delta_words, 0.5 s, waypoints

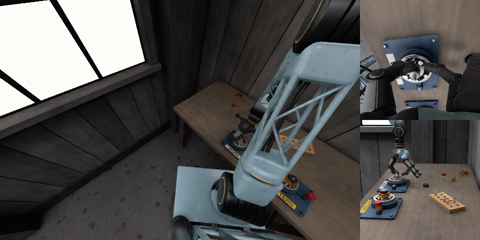R 424 764 412, -3 100 -1, 87 3 49, 19, tips 0 -22 158, 30 122 160, 0 20 160, -30 123 158. Base. Camera 1689, 0 81 58, 100 0 0

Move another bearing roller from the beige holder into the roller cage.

R right 54 up 46 near 10 open 1t500500500i500503497m500501500r500501499 B500500500
